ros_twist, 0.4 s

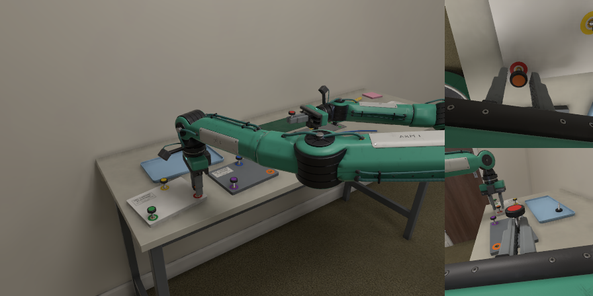R 750 244 147, 17 99 -1, 99 -17 0, 5. L 694 663 42, 0 0 -100, 98 -17 0, 34. Camera -41 1001 590, 77 -45 -46, -52 -85 -3

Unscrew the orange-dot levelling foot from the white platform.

right_twist: {linear: {x: 0.000, y: 0.000, z: 0.000}, angular: {x: 0.00, y: 0.00, z: 0.00}}
right_gripper: {position: 0.004}
left_twist: {linear: {x: 0.000, y: 0.000, z: -0.001}, angular: {x: -0.01, y: -0.02, z: -2.02}}
left_gripper: {position: 0.029}
